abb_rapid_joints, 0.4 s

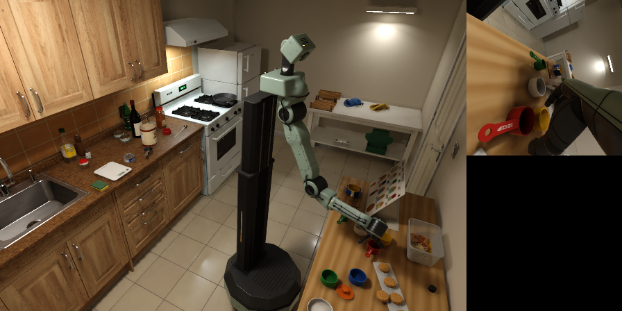R joints 10 26 65 47 -103 -147, 622 71 952, 40 37 -84, -67 75 1, 56, tips 19 5 149, 19 107 150, 8 52 89, -13 48 80. Torso joints 821. Base. Camera 721 -1224 2085, -55 66 -52, 76 65 1
MoveAbsJ [9.8,25.6,65.5,47.3,-102.6,-146.7], vmax, fine, tool0;
g_MoveTo 55.7;
Set_thumb [18.9,4.7,148.6];
Set_index [19.0,106.7,149.6];
Set_middle [7.8,52.2,89.3];
Set_ring [-13.4,48.3,79.7];
Set_torso [821.2];
Set_base [0.0,0.0,0.0];

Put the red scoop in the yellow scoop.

MoveAbsJ [9.7,25.7,64.4,46.8,-101.5,-147.3], vmax, fine, tool0;
g_MoveTo 53.4;
Set_thumb [19.0,6.6,148.6];
Set_index [19.0,103.7,149.6];
Set_middle [7.8,52.2,89.4];
Set_ring [-13.4,48.0,79.3];
